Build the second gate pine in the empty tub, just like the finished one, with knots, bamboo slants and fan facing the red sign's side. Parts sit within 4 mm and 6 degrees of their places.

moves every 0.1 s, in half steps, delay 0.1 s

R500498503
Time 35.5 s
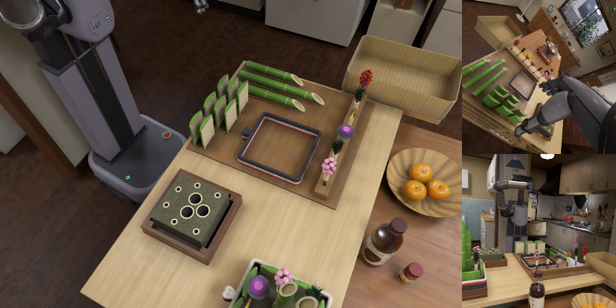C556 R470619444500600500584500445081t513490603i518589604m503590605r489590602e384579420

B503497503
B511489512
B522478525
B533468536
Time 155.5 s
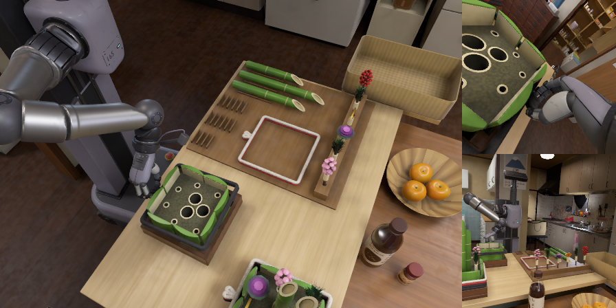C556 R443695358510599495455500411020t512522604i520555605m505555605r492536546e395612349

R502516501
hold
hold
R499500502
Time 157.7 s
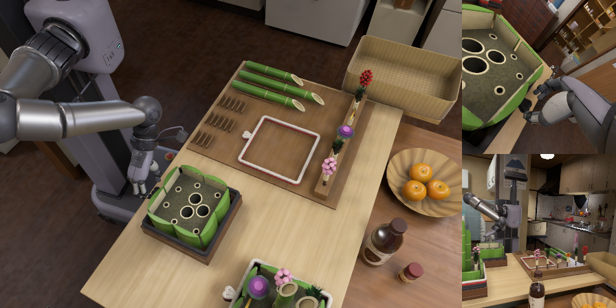C556 R442690358510599495455500411036t512515604i520563605m505563605r492534555e391611349

R563418564
R595454584501500506500
R616478596501500506500
R622494601504500505500
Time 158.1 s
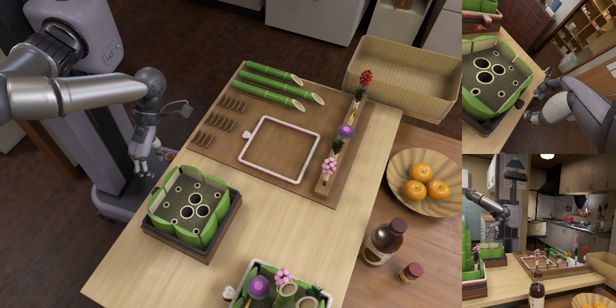C556 R449675365508600496454500411036t512515604i520563605m505563605r492534555e397602354

R624498602
R623500603505500503500
R623500603
R623500603502500504500
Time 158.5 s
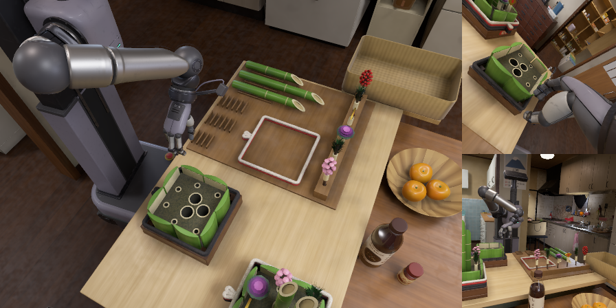C556 R468674379506600497454500411036t512515604i520563605m505563605r492534555e420597366

R621500602502500504500
R621502602
R618510600503500502500
R606538589503500502500
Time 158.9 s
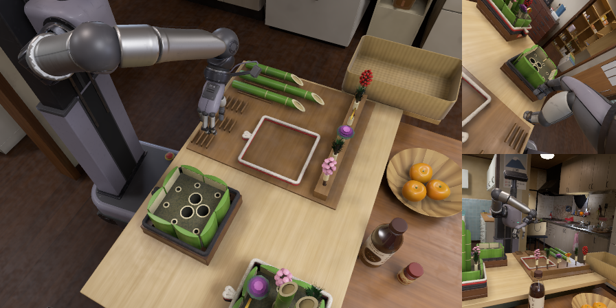C556 R486674395503600498454499411036t512515604i520563605m505563605r492534555e438601382

R589570575503500502500
R560602550503500502500
R535618527502500501500
R515610510
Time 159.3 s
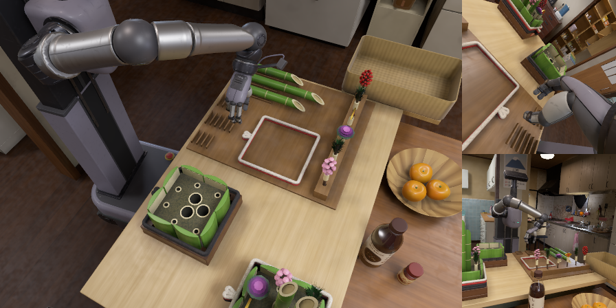C556 R501683407501600500454500411036t512515604i520563605m505563605r492534555e450612396

R503590502
R499556502
hold
R497510500500500500500
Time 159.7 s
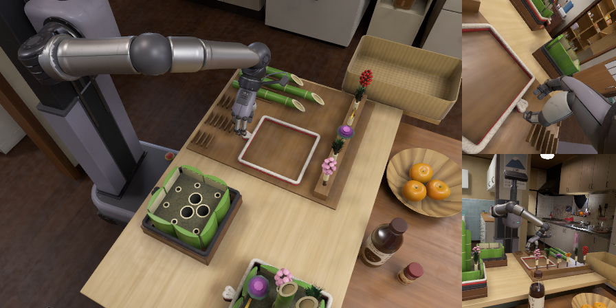C556 R503698408500600500454500411036t512515604i520563605m505563605r492534555e453622399

hold
hold
hold
hold
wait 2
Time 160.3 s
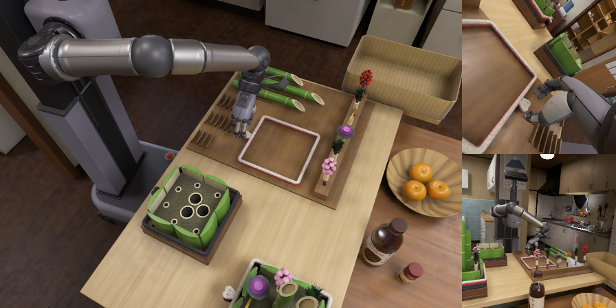C556 R503699408500600500454500411036t512515604i520563605m505563605r492534555e454623399

R498514499
R497530498
R497542498
R498544499
R500530500
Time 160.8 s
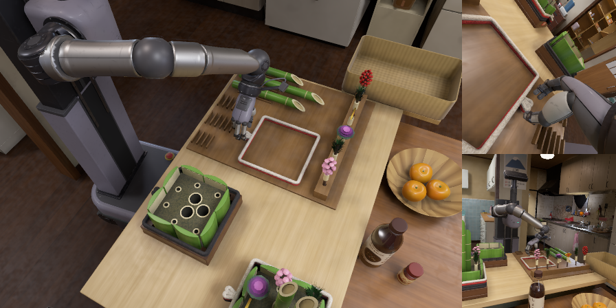C556 R503703408500600500454500411036t512515604i520563605m505563605r492534555e454625400

R500518500
hold
Rt500504500i500496500m500496500
Rt500505500i500495500m500495500
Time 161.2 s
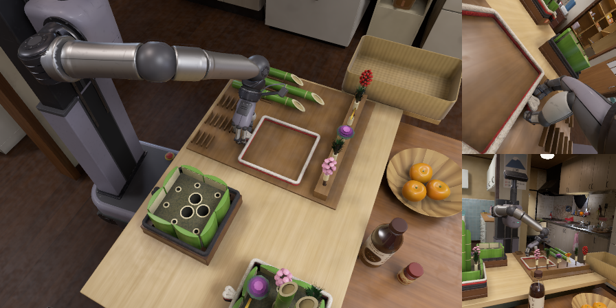C556 R503707408500600500454500411036t512515604i520563605m505563605r492534555e454628400

Rt500505500i500495500m500495500
Rt500505500i500495500m500495500
Rt500504500i500495500m500495500
Rt500504500i500495500m500495500
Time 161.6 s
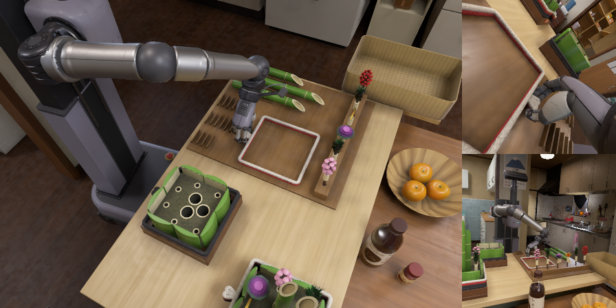C556 R503707408500600500454500411025t512520605i520558605m505558605r492534555e454628400

Rt500504499i500498499m500498499
Rt501514496i499495498m500494497r500500498
Rt502523492i498491496m499491495
Rt503524492i498489497m499489496r500500497
R499494502i499488497m499488496
R497474500r500500498
R499450502r500500498
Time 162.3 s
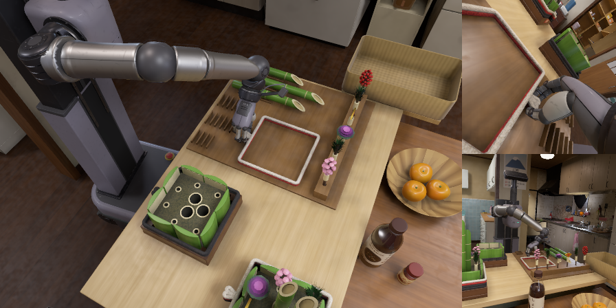C556 R503707408500600500454500411021t512522604i520555605m505555605r492534552e454628400

R499424502r500500498
R499408502
R497400500r500500498
R497400500
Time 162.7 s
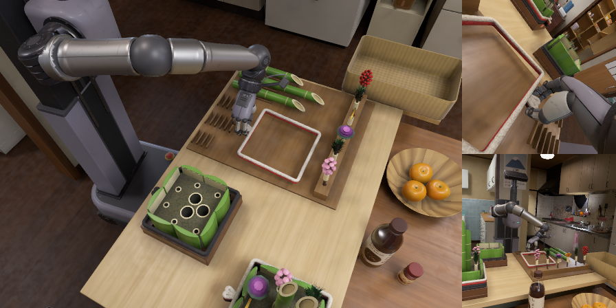C556 R503696408500600500454500411021t513522604i520555605m505555605r492534550e453622399

R497410500
R499424502t502524491r500501498
R498450503
hold
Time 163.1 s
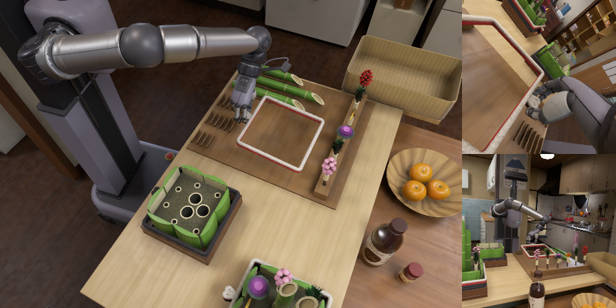C556 R503683407500600500454500411020t513522604i520555605m505555605r492534548e451614397

R499488502
Rr500501499
hold
hold
hold
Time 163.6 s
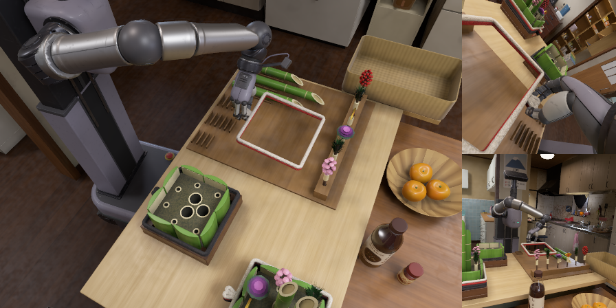C556 R503681407500600500454500411020t513522604i520555605m505555605r492536547e450613397

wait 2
R479478485
R457458467498498499500
R428440442498498496500
R408434426
R392446414496500495500
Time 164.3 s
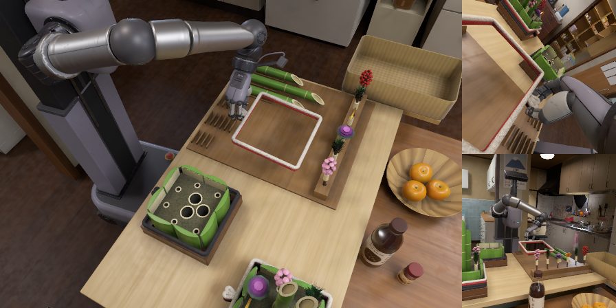C556 R499676404500600499454500411020t513522604i520555605m505555605r492536547e447608392

R382462410t501523492i498488496m500489495
R376480408495500497500
R373492406
R373498406
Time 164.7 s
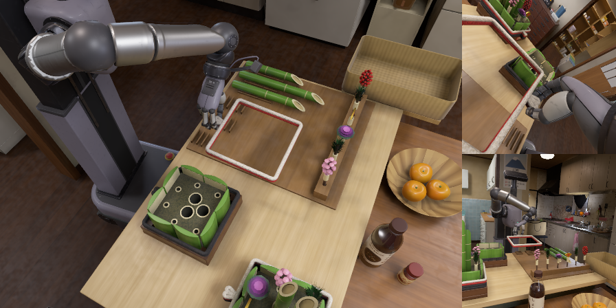C556 R482670390503600498454500411020t512522604i520555605m505555605r492536547e432598377

R373500406
R375502407
R376506408
R388514412
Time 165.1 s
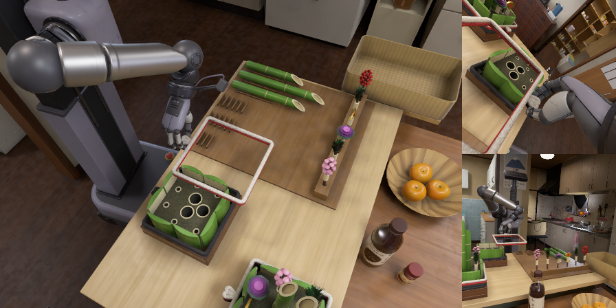C556 R463669375504600497455499411020t512522604i520555605m505556605r492536547e413597363

R405522416
R432526430
R455526446
R474518467
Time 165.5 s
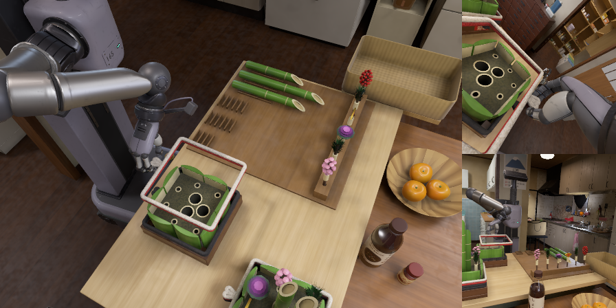C556 R447672361504600497454499411020t512522604i520555605m505556605r492536547e393603353

hold
hold
R500500500
hold
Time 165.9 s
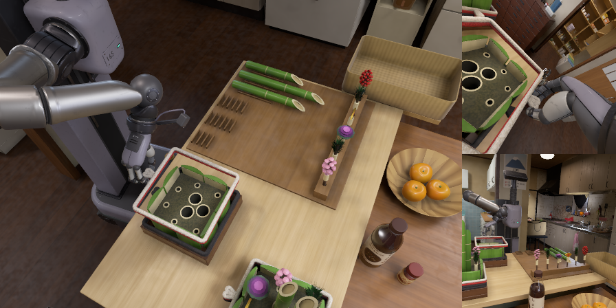C556 R444675357503600497455499411020t512522604i520555605m505556605r492536547e388607351

hold
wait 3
R500510503500502497500
R500518503500506497500
R500524503
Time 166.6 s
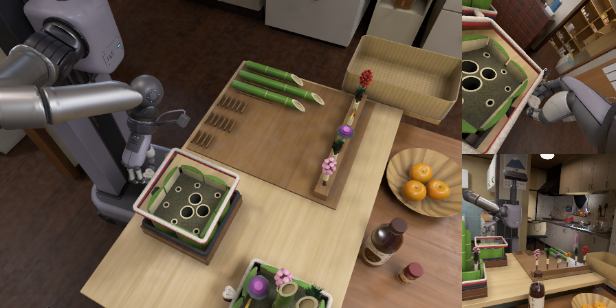C556 R444675357504600497454499411020t512522604i520555605m505556605r492536547e389607351

R500522503
R500520503
R500518503500500497500
R498516503t503523492m500489496
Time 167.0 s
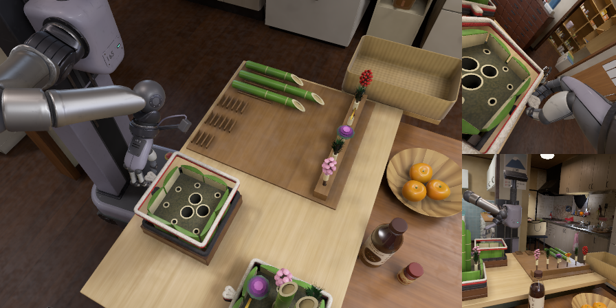C556 R444679357504600497452499412020t512522604i520555605m505556605r492536547e390607351

R497514505498500496500
R497514505
R498516503498500496500
R498518503498500496500
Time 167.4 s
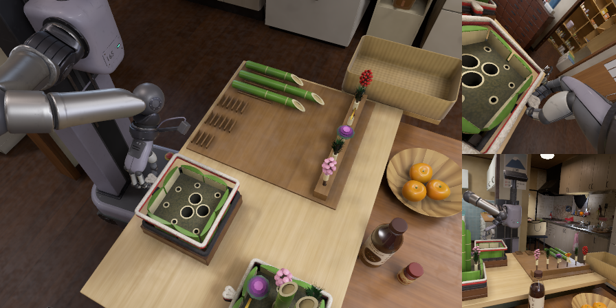C556 R443682357506600496452499412020t512522604i520555605m506556605r492536547e391608350

R499520502496500495500
R499522502496500495500
R499524502496500495500
R499528502e505516493
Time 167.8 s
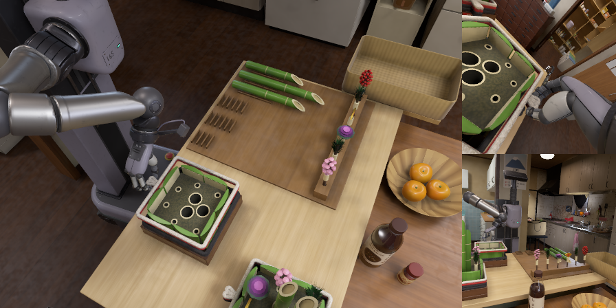C556 R443685357508600495452499412020t512522604i520555605m506556605r492536547e391609350

R500530503498500496500
R500534503
R500534503
R500530503
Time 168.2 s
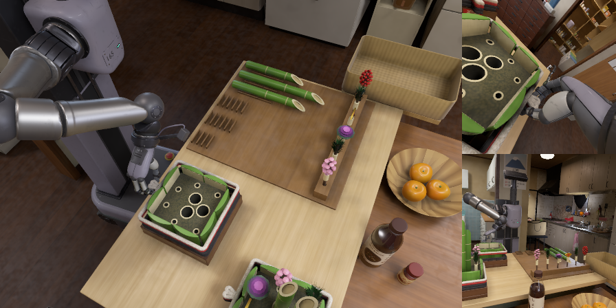C556 R443690357510599494452499412020t512522604i520555605m506556605r492536547e393611349

R499526502
hold
hold
hold
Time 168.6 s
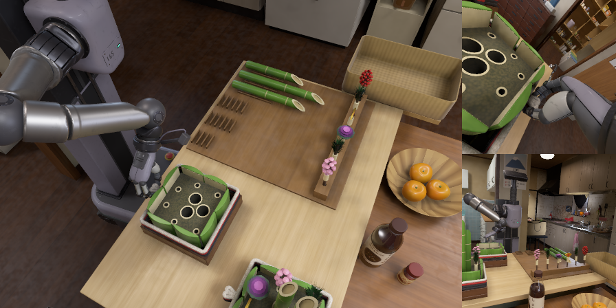C556 R443694357510599494452499412020t512522604i520555605m506556605r492536547e395612349

hold
R500500503t503518495i498491497m499492497
Rt501506499i499497499m500497499
Rt500499500i500501500m500501500
Rt500498500i501502500m500502500
Rt500497500i500503500m500503500
Rt500496500i500504500m500504500
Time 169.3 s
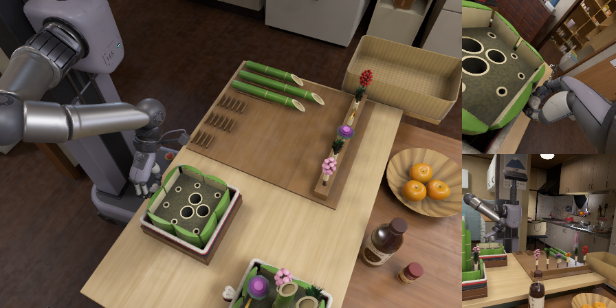C556 R443694357510599494452499412024t512521604i520557605m506557605r492536547e395612349

Rt500494500i500506500m500506500r500499504
Rt500496500r500498505
Rr500498506
Rr500499505
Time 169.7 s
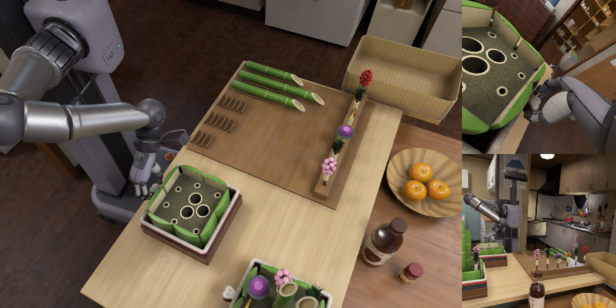C556 R443694357510599494452499412035t512515604i520563605m506563605r492535550e395612349

R499494502r500500504
R498472503
R494444505
R490418508
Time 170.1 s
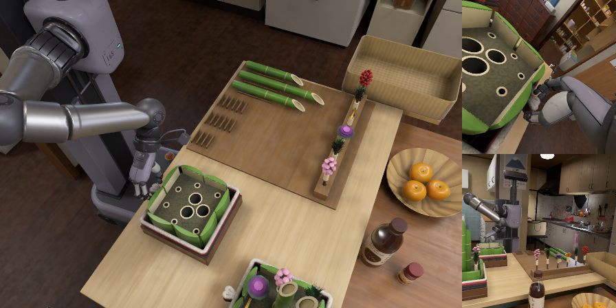C556 R443693357510599494452499412036t512515604i520564605m506564605r492534555e395612349

R487406508
R487404508
R490414508
R493438507
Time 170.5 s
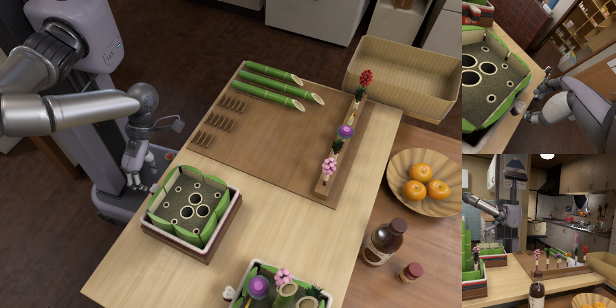C556 R441680358510599494452499412036t512515604i520564605m506564605r492534555e387610350

hold
hold
hold
hold
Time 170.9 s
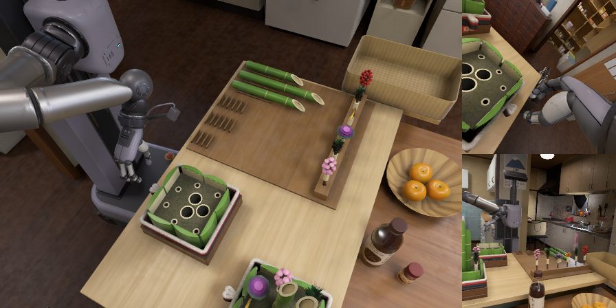C556 R440673359510599494452499412036t512515604i520564605m506564605r492534555e384609350

B500501500
B501506498
B504516496
B508528493
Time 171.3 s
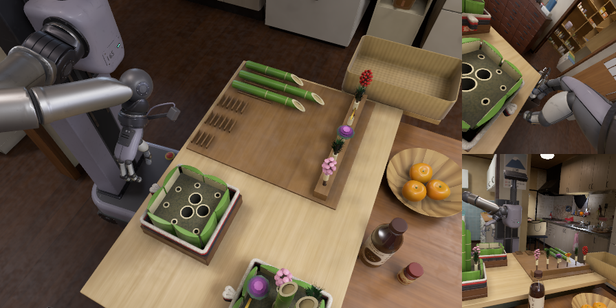C556 R441673359510599494452499412036t512515604i520564605m506564605r492534555e384608351

B512539490
B515548487
R503498502 B517556485
B519561484
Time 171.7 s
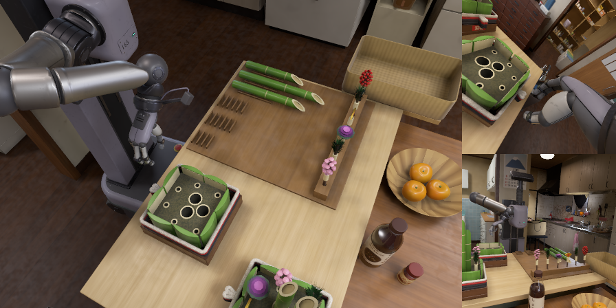C556 R448673372510599493449499414036t512515604i520564605m506564605r492534555e391608363

B520565483
B520566482
B520566482
B519562483
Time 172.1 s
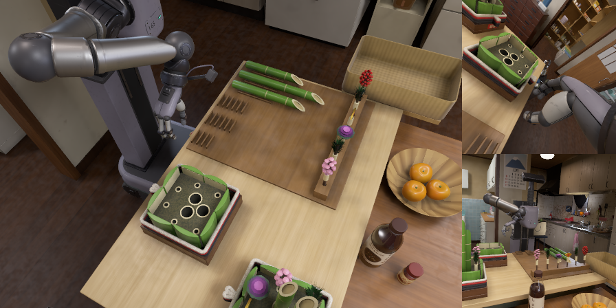C556 R461673391509599493445499417036t512515604i520564605m506564605r492534555e402608384

B518557485
B515550487
B512542489
B509532492
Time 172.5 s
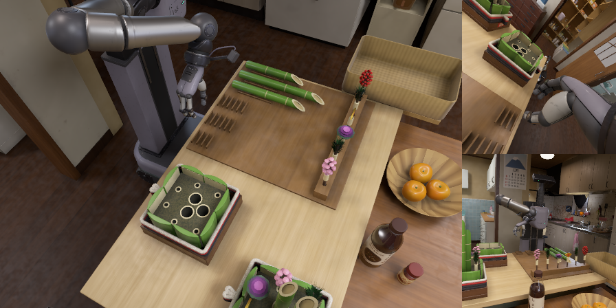C556 R473673407509599492441499419036t512515604i520564605m506564605r492534555e414609403

B506520495
B503508498
hold
hold
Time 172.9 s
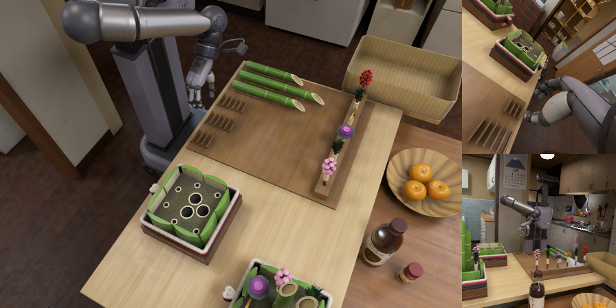C556 R477673412509599492440499420036t512515604i520564605m506564605r492534555e419609411

hold
hold
hold
hold
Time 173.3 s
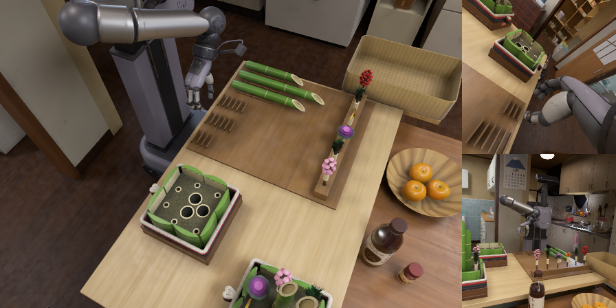C556 R476673412509599492440499420036t512515604i520564605m506564605r492534555e419608411

hold
hold
R500508503e500512500
R500526503e500528500
R500546503e500544500
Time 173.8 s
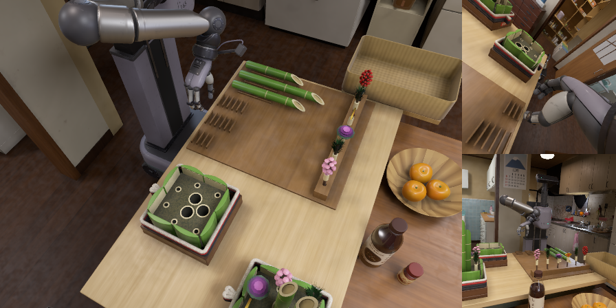C556 R476673412509599492440499420036t512515604i520564605m506564605r492534555e419609411

R502558501e500556500
R502556501e500560500
R502546501e497552500
hold
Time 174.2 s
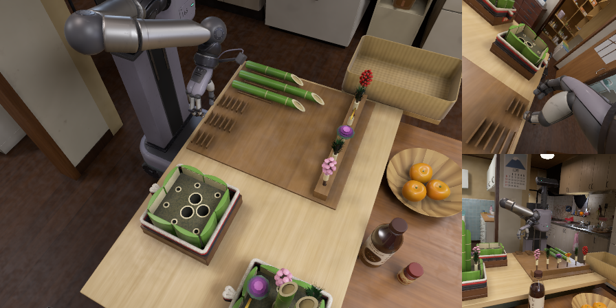C556 R476681412509599492440499420036t512515604i520564605m506564605r492534555e419616411

hold
hold
hold
R530502523502498501500t501501500i500499500m500499500
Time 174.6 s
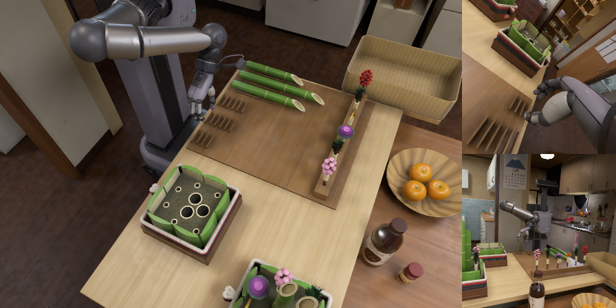C556 R476684412509599492440499420036t512515604i520564605m506564605r492534555e419620411

R561504545502496504500
R593506570502494504500
R611508583504492505500
R616510589504492505500
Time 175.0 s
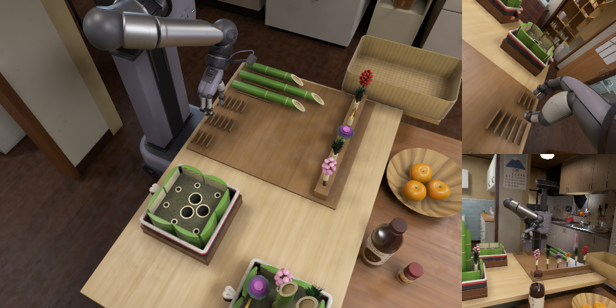C556 R485685418507599493442499419035t513515604i520563605m506563605r492534555e429614413

R618510590505490503500
R617510592505490503500
R618510593505490503500
R617508592505492503500
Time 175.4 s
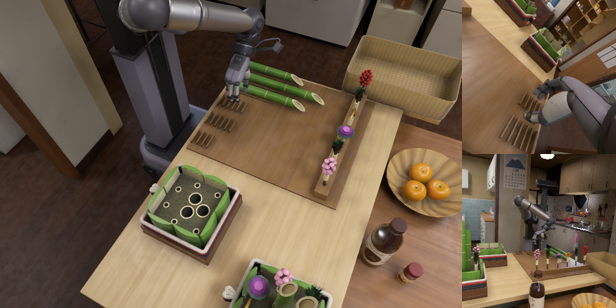C556 R502686431505600495446499416035t513516604i520563605m506563605r492534555e453608420

R617508592507492505500
R617508592504492505500
R615512590504490505500
R605524583504490505500
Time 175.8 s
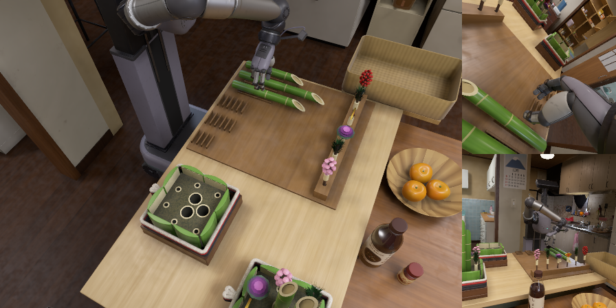C556 R520688444502600498449499414035t513516604i520563605m506563605r492534555e471610431

R590538573505492503500
R563550549503494502500
R537554531
R517542514
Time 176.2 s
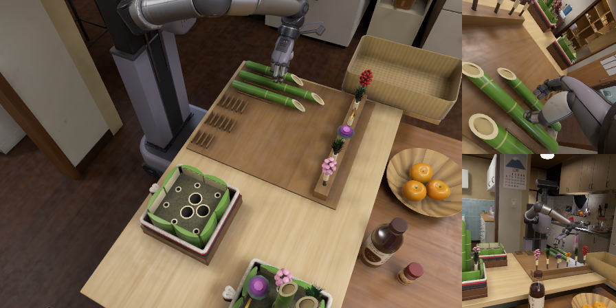C556 R534693454499600500453499412035t513516604i520563605m506563605r492534555e485617443

hold
hold
hold
hold
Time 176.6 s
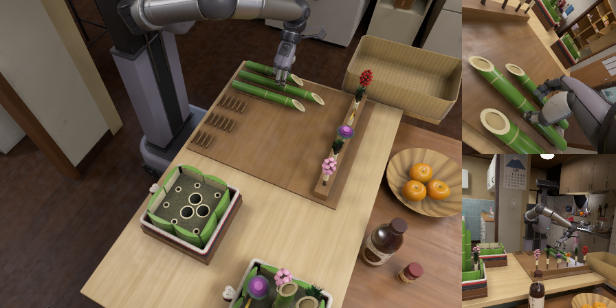C556 R535698456500600500453500412035t513516604i520563605m506563605r492534555e488621445

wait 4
R497516500500498500500
R497534500
R497548500
R499548502
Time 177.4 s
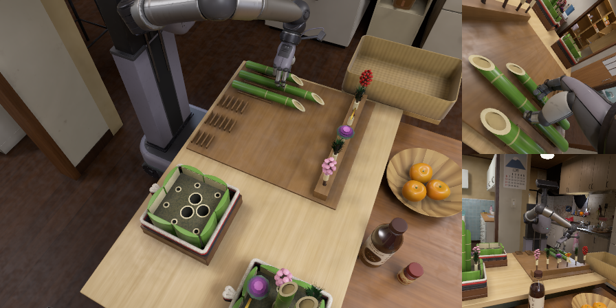C556 R535699455500600500454500411035t513516604i520563605m506563605r492534555e488622444

R499534502
hold
hold
Rt500504500i500495500m500496500
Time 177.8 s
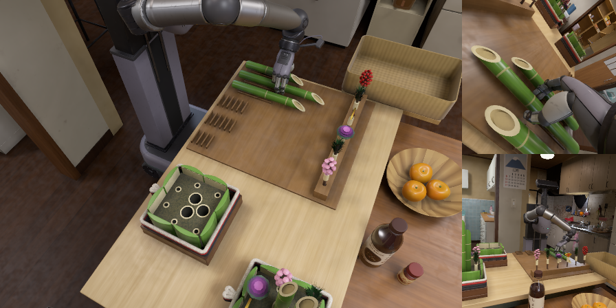C556 R535706455500600500454500411035t513516604i520563605m506563605r492534555e490625445

R499500502t500505500m500495500
Ri500495500m500495500
Rt500504500i500494500m500495500
Rt500504500m500495500
